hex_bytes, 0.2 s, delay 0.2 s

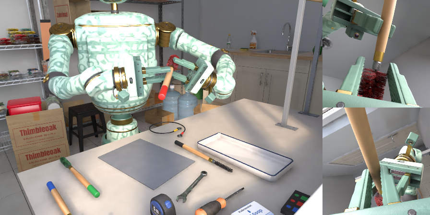R 13 123 712, 99 -6 14, 3 98 22, 15. L 37 112 771, -86 -39 -33, 49 -83 -27, 36. Base. Camera 462, -1 31 95, 100 2 0

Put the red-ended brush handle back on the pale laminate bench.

800800800800800800FFF8038147FDAB88038FDAE9800800800
